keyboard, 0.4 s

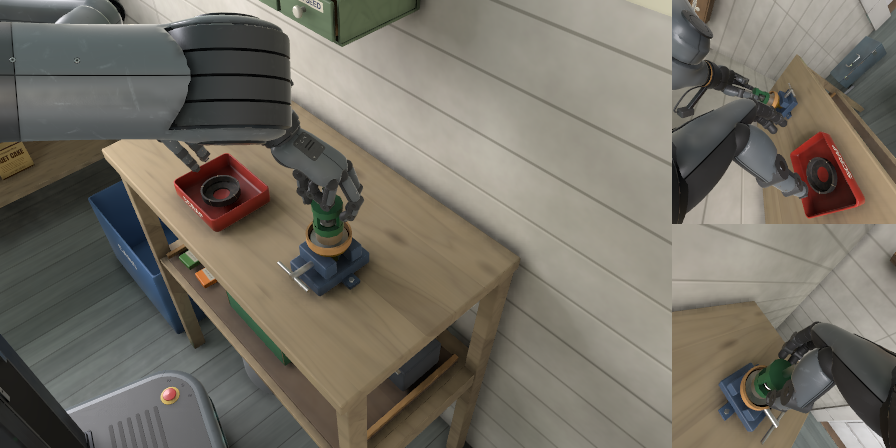R -39 634 644, 0 100 -1, 90 0 -44, 51, tips 17 12 124, 27 80 125, 6 80 125, -14 43 56. L -295 619 773, 21 94 25, -76 -1 65, 86, tips 17 5 124, 28 -98 125, 6 -98 124, -13 -40 66. Base. Camera 788, -3 73 69, 100 4 0

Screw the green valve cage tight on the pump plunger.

R> w1 q48 ring 0 -2 8
